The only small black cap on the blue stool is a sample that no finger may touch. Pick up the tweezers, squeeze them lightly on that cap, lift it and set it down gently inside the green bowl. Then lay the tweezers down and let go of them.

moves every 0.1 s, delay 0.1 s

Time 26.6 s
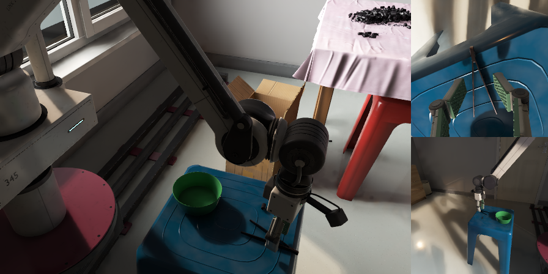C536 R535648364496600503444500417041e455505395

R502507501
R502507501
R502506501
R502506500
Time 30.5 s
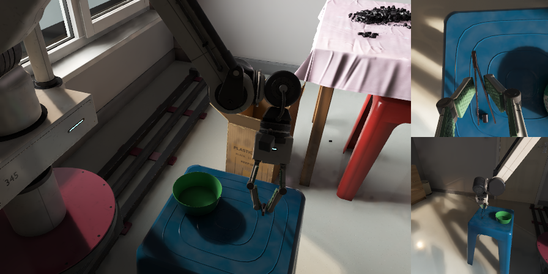C536 R528636376486585450403499525015e454497417

hold
hold
R500504500499501500500
R500508500
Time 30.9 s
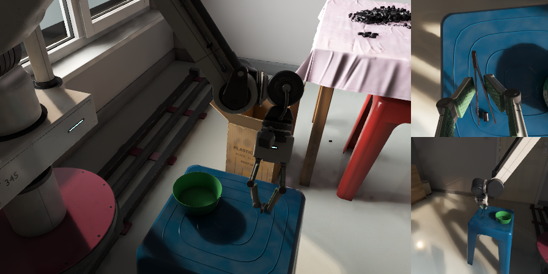C536 R528636377485585449403499526015e455498417

R500512500
R500512500
R501511500
R501508500
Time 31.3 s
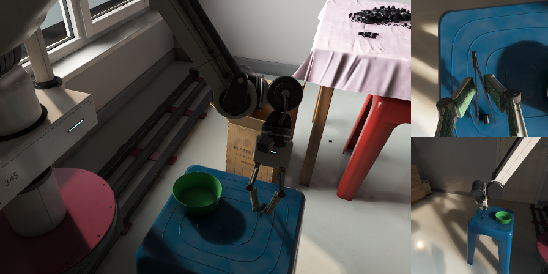C536 R528640377485585449404499526015e457500417

R500505500
hold
hold
hold
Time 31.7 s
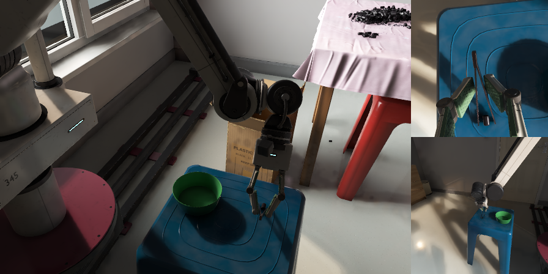C536 R528641377485585449404499526015e458501417

R500500500500500500492
hold
hold
hold
